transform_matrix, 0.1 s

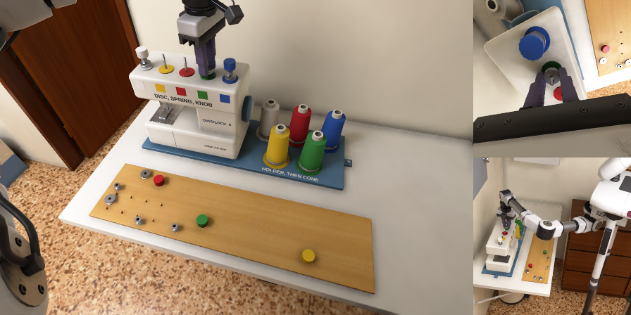R 749 166 259, 0 0 -100, -99 -13 0, 24. Base. Camera 324 -201 588, 54 37 -76, 55 -83 -1
matrix: 0.132 -0.991 0.000 0.749 -0.991 -0.132 0.004 0.166 -0.004 -0.001 -1.000 0.259; gripper: 0.024
base: 0.000 0.000 0.000

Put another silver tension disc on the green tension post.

matrix: 0.131 -0.991 0.001 0.749 -0.991 -0.131 0.004 0.166 -0.004 -0.002 -1.000 0.251; gripper: 0.021
